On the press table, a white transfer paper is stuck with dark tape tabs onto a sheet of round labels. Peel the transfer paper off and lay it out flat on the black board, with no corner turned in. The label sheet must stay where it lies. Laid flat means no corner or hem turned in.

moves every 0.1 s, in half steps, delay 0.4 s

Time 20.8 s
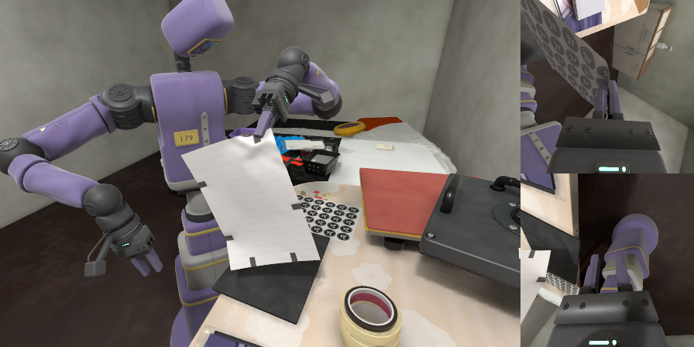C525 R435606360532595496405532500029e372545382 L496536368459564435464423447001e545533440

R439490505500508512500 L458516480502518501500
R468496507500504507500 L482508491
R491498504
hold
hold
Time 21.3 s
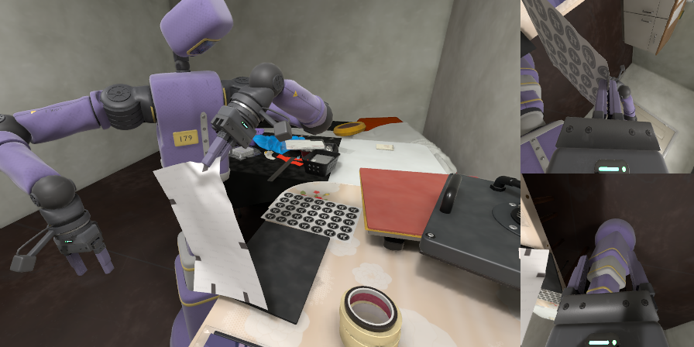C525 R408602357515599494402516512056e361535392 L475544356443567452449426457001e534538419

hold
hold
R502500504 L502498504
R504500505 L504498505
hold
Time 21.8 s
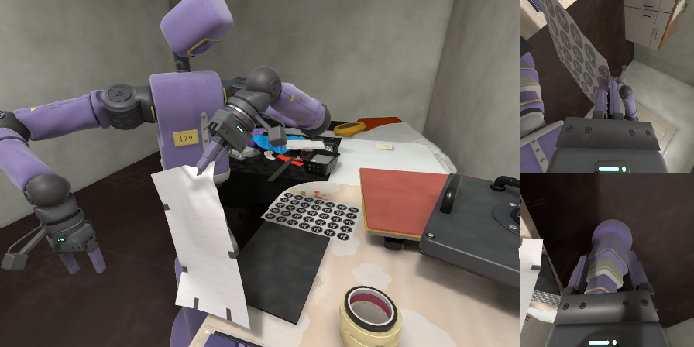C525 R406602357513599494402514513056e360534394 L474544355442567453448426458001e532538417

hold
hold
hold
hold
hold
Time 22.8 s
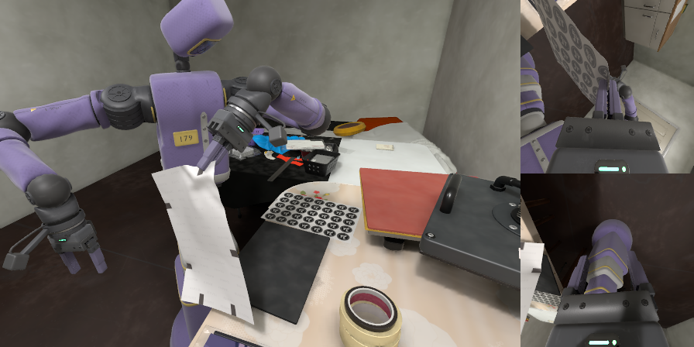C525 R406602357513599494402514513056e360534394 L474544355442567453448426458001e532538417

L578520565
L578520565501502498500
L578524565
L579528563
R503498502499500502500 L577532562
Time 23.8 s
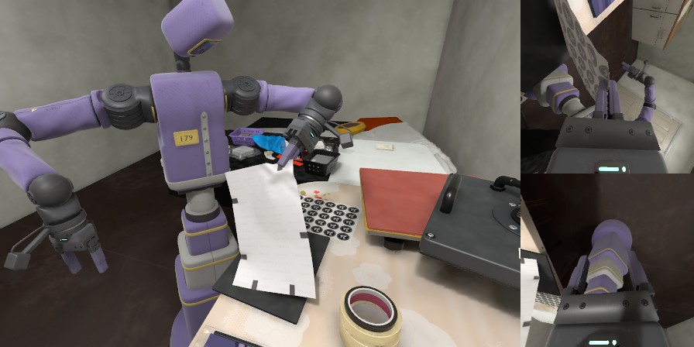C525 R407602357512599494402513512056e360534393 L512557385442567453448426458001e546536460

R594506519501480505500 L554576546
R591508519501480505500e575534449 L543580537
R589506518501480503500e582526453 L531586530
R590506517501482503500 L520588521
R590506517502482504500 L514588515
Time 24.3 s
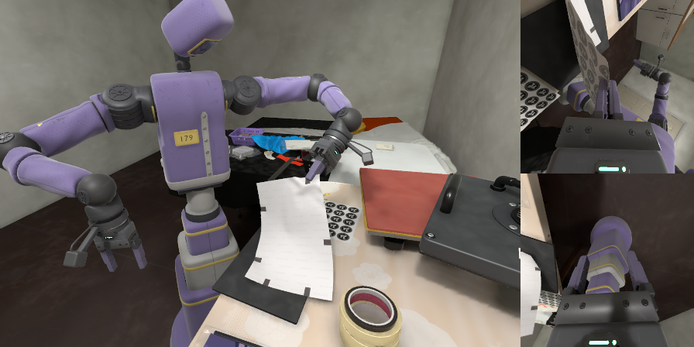C525 R428604361509600496400509498056e370543383 L529575399442567453448425458001e543527474

R589506518502480504500 L506578510
R589506518501480503500 L500566507
R588508517500480504500 L500558504
R586508516500482504500 L499556502
R569504513501486503500 L498550503
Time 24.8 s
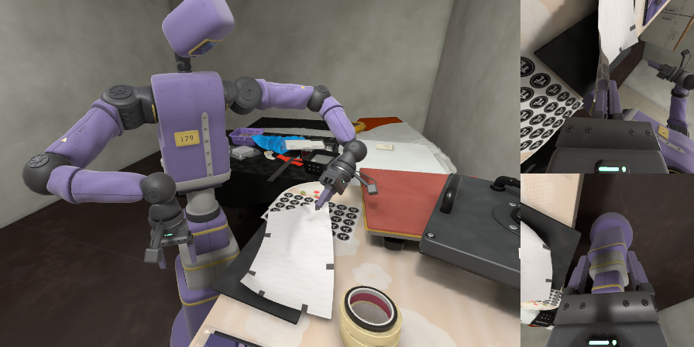C525 R454606365504600499402504480056e393551371 L537599405442567454448425458001e544535471

R548502510502488501500 L498538503500500500518e496526479
R522500506 L496520502e498514485
hold
R497500501
R497500501
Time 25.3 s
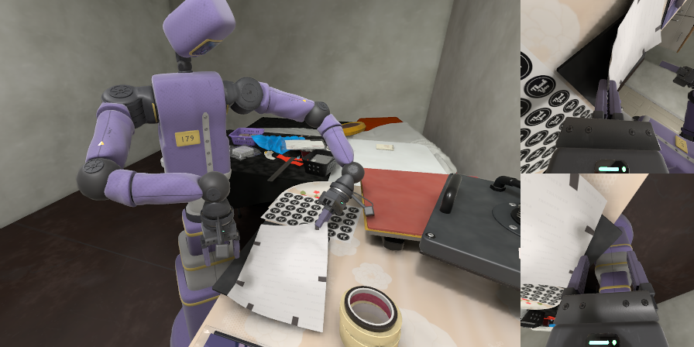C525 R476608369499600500407499464056e419554370 L537615406442567454448425458001e543547466

hold
L497498501
hold
hold
hold
hold
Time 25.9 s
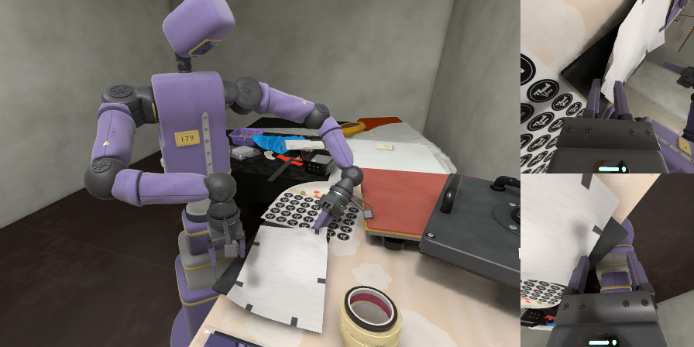C525 R478608370500600500407500463056e422554370 L537616406442567454448425458019e543548465

R495498501 L496496500
R493498500
L495498501
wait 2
L516494516502500497500
L534492529504500493507
L534484529508500486500
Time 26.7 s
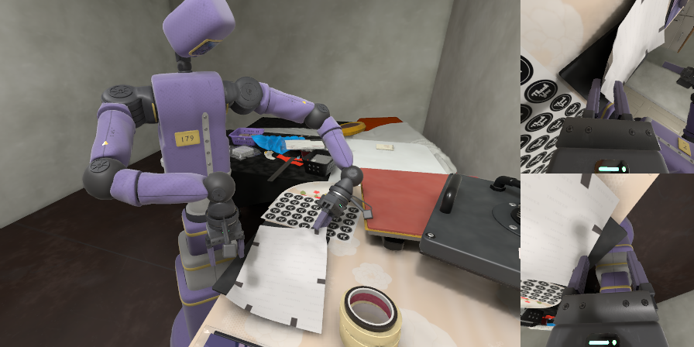C525 R477608370500600500407500463056e421554370 L537616406442567454448425458019e543548465

L524476522515500479519
L511472513520500475500
L501470505522500476511
L497472501522500476500
L496478500521500473503
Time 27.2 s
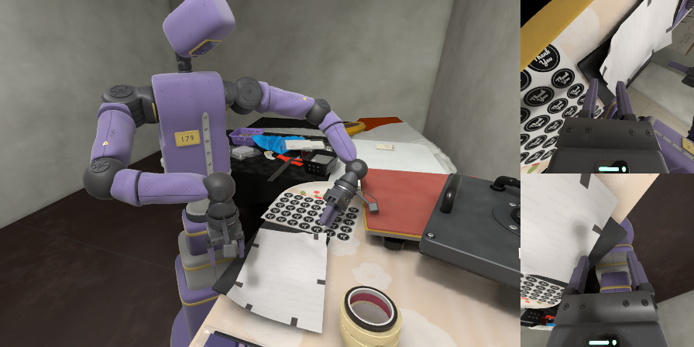C525 R477608370500600500407500463056e421554370 L543614411447573457443432454033e543544467

L489488496521502473500
R501498498 L483498490521502473500
R517500487500492500500 L474504482521504473500
R533504476500484500500 L464508474519506472503
R540510468500480500500 L455512466518508474500
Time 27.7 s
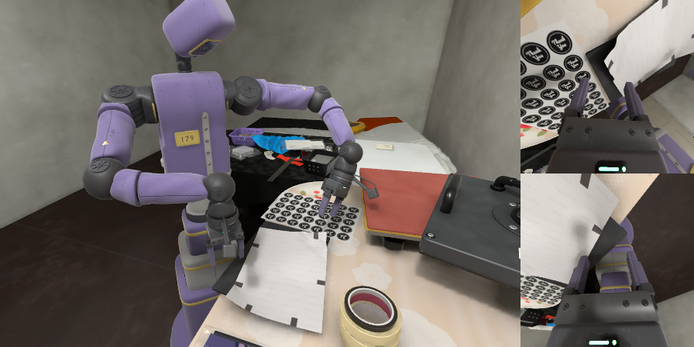C525 R477608370500600500407500463056e421554370 L544607412467591474429458443052e544536470

R541514466499480497500 L450516463518510474500
R535522472499482497500 L455520466513508478500
R526530480498488499500 L466526475508506486500
R511534490498494499500 L481532489504502493500
R501534498 L494532499
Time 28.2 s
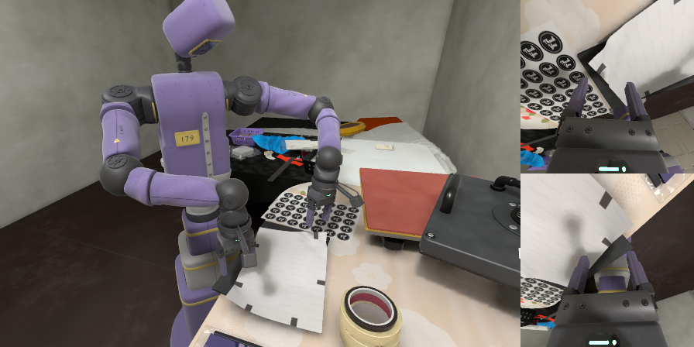C525 R485610364499600501412500452056e429553372 L535610404491599494419489443055e545543462

R496532502 L498532503500500500500
R495530501 L498532503
R495530501 L498532503
R493528503 L500528504500502500500
R492516514500504500500 L500516507500506500500
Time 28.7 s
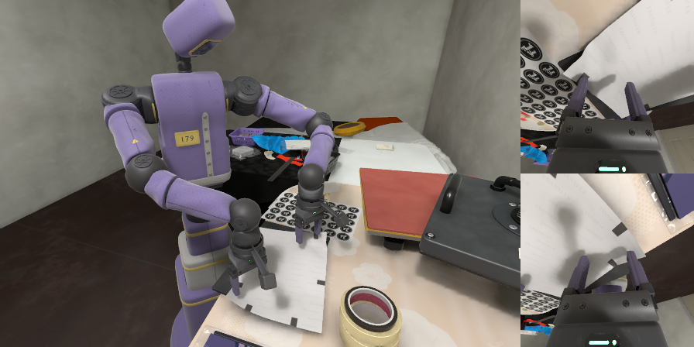C525 R490619359500600500416500445056e439555377 L529618400500600500417500445055e542552452

R486502524500508500500 L499504509500508500500
R484498527500510500500 L498498511500510500500
R484498527500510500500 L497498512500510500500
R485498529500510500500 L500498512500510500500
R485498529500510500500 L500498512498510499500
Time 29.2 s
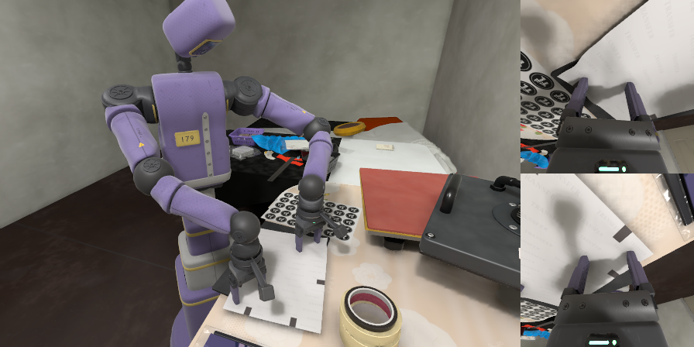C525 R489626361500600500415500447056e441558380 L530625401500600500415500448055e540555451

R485498529500510500500 L500498512498510499500
R485498529500510500500 L500498512500510500500
R486498527500510500500 L497498512500510500500
R486498524500510500500 L498498511501510498500
R490498517
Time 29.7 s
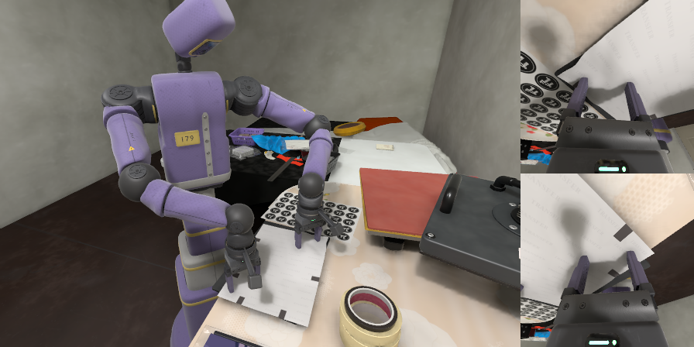C525 R486626368500600500410500456056e434560378 L530625403500600499410500456055e541554453

L498498503
hold
hold
R497502501 L497502501
R497506501500500500490 L497506501500500500490
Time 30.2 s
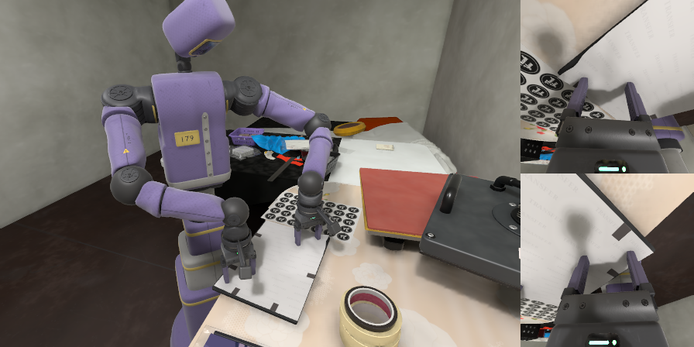C525 R483626374500600500407500462056e430561377 L531625405500600500407500463055e541553455

hold
hold
R497502501500502500497 L499502502500500500497
L499500502500500500490
R495502501500500500500
L497502501500500500509
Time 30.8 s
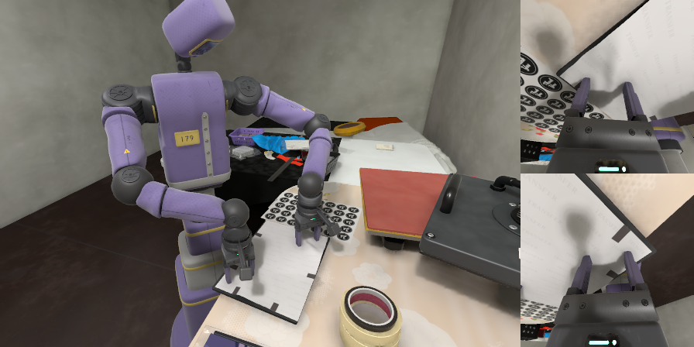C525 R483626374500600500407500462047e430561377 L530626405500600500407500463046e541554455

R496502500
hold
R496502500500500500503
L497500501
hold
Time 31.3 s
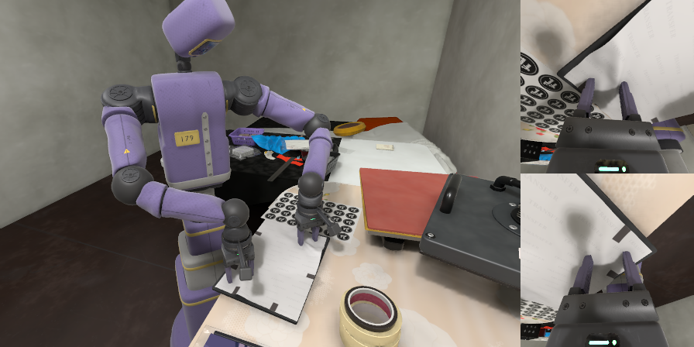C525 R484626374500600500407500463044e430561377 L531626406500600500407500463036e541554455

hold
R496502502500500500497
hold
hold
hold
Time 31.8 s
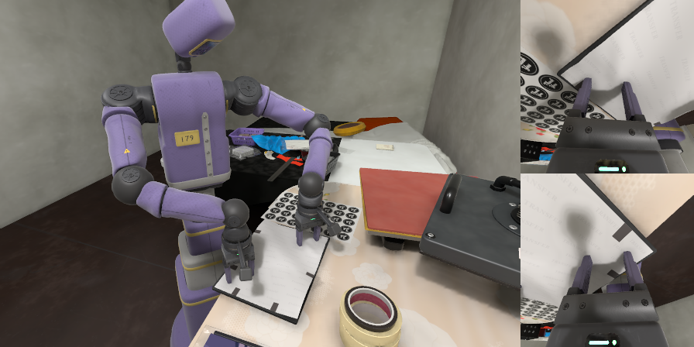C525 R484626374500600500407500463047e430561377 L531626406500600500407500463045e541554455

hold
hold
R496480500 L497480501
R496458500500500500503 L497458501
R495438501 L501438503
R486426501 L507426509
